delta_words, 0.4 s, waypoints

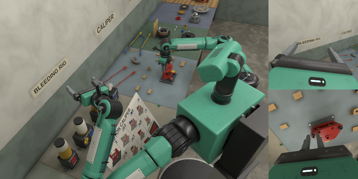R 164 982 1172, 1 100 0, 53 0 85, 22. L -258 600 640, -66 7 75, 74 22 64, 110. Base. Camera 1099, -4 71 70, 100 6 0

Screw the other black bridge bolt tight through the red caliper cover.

R right 0 ccw 56 L away 1 tipaway 0 B500500500
